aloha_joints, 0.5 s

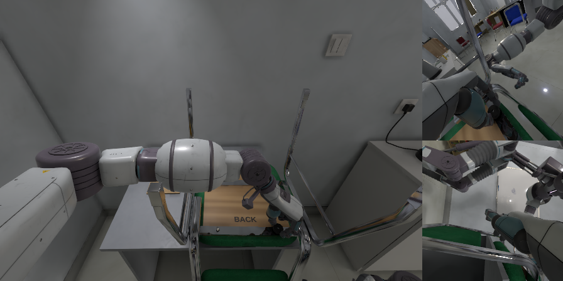R joints 10 22 23 97 111 -100 -154, 441 -319 696, 62 69 -37, -61 72 33, 0, tips 83 118 98, 33 101 130, 7 105 137. L joints 102 18 -93 103 88 -51 -25, 532 -219 838, 0 0 -100, 27 96 0, 0, tips 5 -44 153, 38 -74 155, 9 -55 87. Torso joints 432. Base. Head 0 35. Camera 225 0 1402, 81 0 -58, 0 -100 0
[1.781, 0.308, -1.629, 1.797, 1.537, -0.894, -0.432, 0.00, 0.005, -0.044, 0.153, 0.038, -0.074, 0.155, 0.009, -0.055, 0.087, 0.173, 0.390, 0.393, 1.694, 1.935, -1.750, -2.683, 0.00, 0.083, 0.118, 0.098, 0.033, 0.101, 0.130, 0.007, 0.105, 0.137, 0.432, 0.000, 0.000, 0.000, 0.001, 0.619]

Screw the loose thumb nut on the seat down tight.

[1.781, 0.307, -1.629, 1.796, 1.537, -0.894, -0.433, 0.12, 0.014, -0.033, 0.153, 0.030, -0.084, 0.154, 0.009, -0.055, 0.087, 0.173, 0.390, 0.393, 1.695, 1.935, -1.750, -2.683, 0.00, 0.084, 0.118, 0.099, 0.033, 0.101, 0.130, 0.007, 0.105, 0.137, 0.432, 0.000, 0.000, 0.000, 0.001, 0.619]
